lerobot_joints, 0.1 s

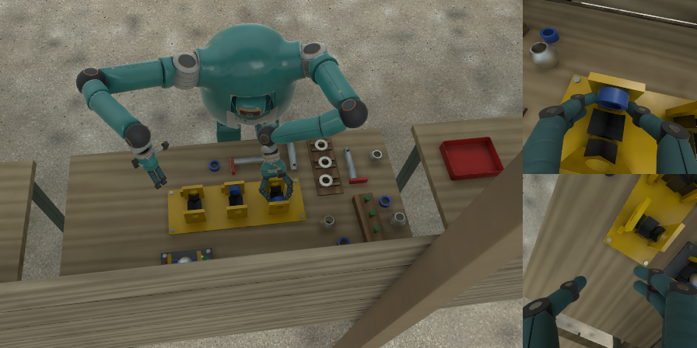R joints 109 98 -75 110 109 -96 3, 420 -370 202, 0 -1 -100, 83 56 -1, 66, tips 0 -42 145, 12 41 147, -12 41 146. L joints 121 42 -102 124 -126 83 37, 487 53 69, 65 10 -75, 18 -98 2, 45, tips 0 30 145, 12 -24 148, -12 -41 147. Torso joints 439. Base. Camera 1209 -130 1558, -48 8 -87, 12 99 2
{"right_j1.pos": 109.1, "right_j2.pos": 98.5, "right_j3.pos": -74.5, "right_j4.pos": 110.0, "right_j5.pos": 109.4, "right_j6.pos": -96.5, "right_j7.pos": 3.2, "right_grip.pos": 52, "right_thumb_x.pos": 0.0, "right_thumb_y.pos": -41.9, "right_thumb_z.pos": 145.0, "right_index_x.pos": 11.5, "right_index_y.pos": 41.1, "right_index_z.pos": 146.5, "right_middle_x.pos": -11.5, "right_middle_y.pos": 41.3, "right_middle_z.pos": 146.4, "left_j1.pos": 120.6, "left_j2.pos": 41.7, "left_j3.pos": -102.4, "left_j4.pos": 124.0, "left_j5.pos": -125.8, "left_j6.pos": 82.7, "left_j7.pos": 37.1, "left_grip.pos": 36, "left_thumb_x.pos": 0.0, "left_thumb_y.pos": 29.8, "left_thumb_z.pos": 145.5, "left_index_x.pos": 11.5, "left_index_y.pos": -24.0, "left_index_z.pos": 147.5, "left_middle_x.pos": -11.5, "left_middle_y.pos": -40.9, "left_middle_z.pos": 146.6, "t1.pos": 438.7, "forward.pos": 0.0, "left.pos": 0.0, "turn_left.pos": 0.0}

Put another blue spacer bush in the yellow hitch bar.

{"right_j1.pos": 109.1, "right_j2.pos": 98.5, "right_j3.pos": -74.5, "right_j4.pos": 110.0, "right_j5.pos": 109.4, "right_j6.pos": -96.4, "right_j7.pos": 3.2, "right_grip.pos": 52, "right_thumb_x.pos": 0.0, "right_thumb_y.pos": -42.1, "right_thumb_z.pos": 145.0, "right_index_x.pos": 11.5, "right_index_y.pos": 41.5, "right_index_z.pos": 146.5, "right_middle_x.pos": -11.5, "right_middle_y.pos": 41.5, "right_middle_z.pos": 146.2, "left_j1.pos": 120.0, "left_j2.pos": 41.4, "left_j3.pos": -102.7, "left_j4.pos": 123.8, "left_j5.pos": -126.5, "left_j6.pos": 82.6, "left_j7.pos": 37.3, "left_grip.pos": 24, "left_thumb_x.pos": 0.0, "left_thumb_y.pos": 18.4, "left_thumb_z.pos": 142.7, "left_index_x.pos": 11.5, "left_index_y.pos": -8.3, "left_index_z.pos": 142.7, "left_middle_x.pos": -11.5, "left_middle_y.pos": -40.9, "left_middle_z.pos": 146.6, "t1.pos": 438.8, "forward.pos": -0.1, "left.pos": 0.1, "turn_left.pos": 0.0}
